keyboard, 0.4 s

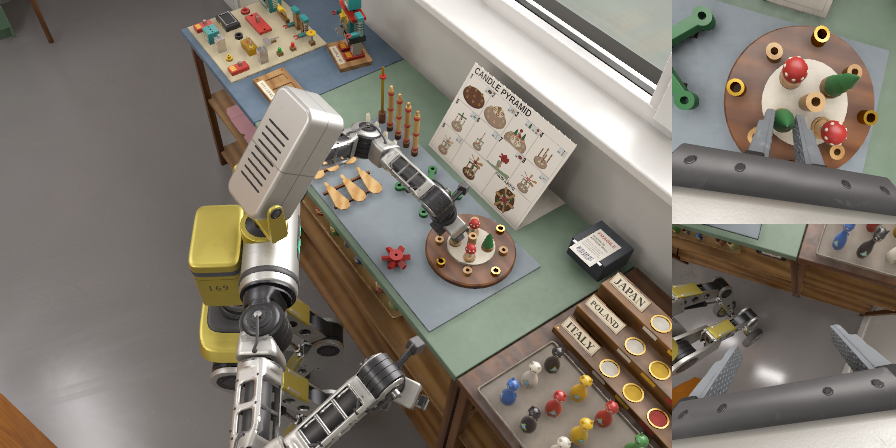R 70 1218 548, 16 94 30, 87 0 -49, 110. L 274 1424 1094, 36 91 22, 52 0 -85, 23. Base. Camera 1508, -3 78 62, 100 4 0

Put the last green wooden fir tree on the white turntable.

L> f6 x7
